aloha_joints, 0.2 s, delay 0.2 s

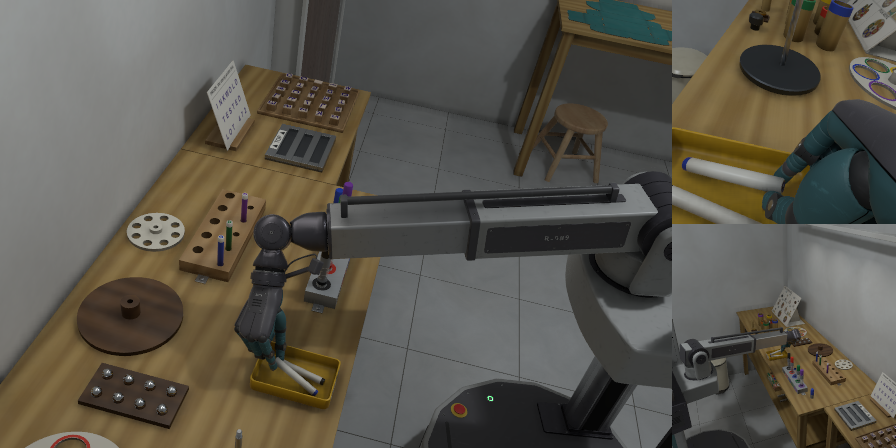R joints -4 81 229 43 -81 -60, 716 187 44, -34 16 -93, 43 90 0, 0, tips 16 40 122, 16 62 122, 7 32 71, -8 29 65, -17 31 57. Torso joints 614. Camera 711 992 1021, -6 -78 -62, -99 -3 13
[-0.069, 1.416, 0.229, 0.745, -1.422, -1.040, 0.00, 0.016, 0.040, 0.122, 0.016, 0.062, 0.122, 0.007, 0.032, 0.071, -0.008, 0.029, 0.065, -0.017, 0.031, 0.057, 0.614]

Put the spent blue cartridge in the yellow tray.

[-0.067, 1.405, 0.232, 0.745, -1.413, -1.050, 0.00, 0.016, 0.039, 0.122, 0.016, 0.063, 0.122, 0.007, 0.032, 0.072, -0.009, 0.029, 0.063, -0.017, 0.031, 0.056, 0.614]
